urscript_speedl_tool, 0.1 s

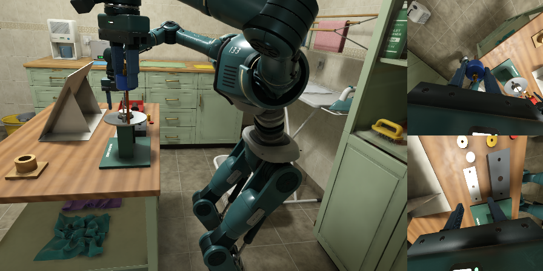R -346 341 1041, 1 100 0, 98 -1 18, 54. L -154 112 524, -1 100 -1, -73 0 68, 39. Base. Camera 469, 2 40 92, 100 -6 0

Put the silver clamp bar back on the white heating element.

speedl(in_tool([0.039, -0.004, 0.189, 0.00, 0.00, 0.00]), a=5) # right
rq_move(129) # right
speedl(in_tool([0.000, 0.000, 0.000, 0.00, 0.00, 0.00]), a=5) # left
rq_move(255) # left
set_base([0.000, 0.000, 0.00])
